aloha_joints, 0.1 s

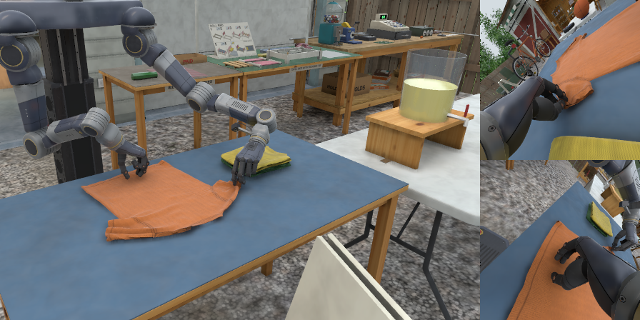R joints -51 7 33 105 31 -96 -63, 336 4 23, 0 0 -100, 4 100 0, 26, tips 15 26 124, 24 68 125, 6 67 125, -10 40 66, -21 39 60. L joints 35 53 -40 35 87 -77 -92, 608 242 21, 11 -29 -95, -36 88 -31, 0, tips 19 -53 119, 28 -59 126, 5 -42 118, -10 -43 56, -22 -41 51. Torso joints 565. Base. Camera 1480 -600 639, -66 63 -41, 68 73 3
[0.608, 0.918, -0.705, 0.613, 1.525, -1.352, -1.600, 0.00, 0.019, -0.053, 0.119, 0.028, -0.059, 0.126, 0.005, -0.042, 0.118, -0.010, -0.043, 0.056, -0.022, -0.041, 0.051, -0.894, 0.117, 0.574, 1.838, 0.536, -1.670, -1.092, 0.27, 0.015, 0.026, 0.124, 0.024, 0.068, 0.125, 0.006, 0.067, 0.125, -0.010, 0.040, 0.066, -0.021, 0.039, 0.060, 0.565, 0.000, 0.000, 0.000]

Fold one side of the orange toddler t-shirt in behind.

[0.608, 0.919, -0.705, 0.612, 1.525, -1.352, -1.600, 0.00, 0.021, -0.078, 0.102, 0.019, -0.036, 0.115, 0.005, -0.039, 0.115, -0.010, -0.043, 0.056, -0.021, -0.041, 0.052, -0.899, 0.149, 0.560, 1.865, 0.518, -1.710, -1.054, 0.16, 0.016, 0.037, 0.122, 0.023, 0.063, 0.124, 0.006, 0.062, 0.124, -0.010, 0.040, 0.064, -0.021, 0.039, 0.058, 0.566, 0.000, 0.000, 0.000]
